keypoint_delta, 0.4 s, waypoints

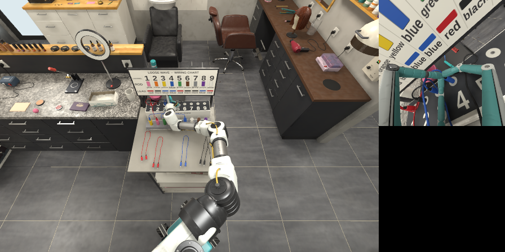R -158 1016 905, -10 40 91, 30 88 -36, 0, tips 0 -2 166, 7 2 166, -6 1 166. Base. Head -42 57. Camera 2045, 0 84 54, 100 0 0

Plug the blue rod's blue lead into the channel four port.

R499504501498493503503508497t500515491i485494490m514494490 B500501500 E500500
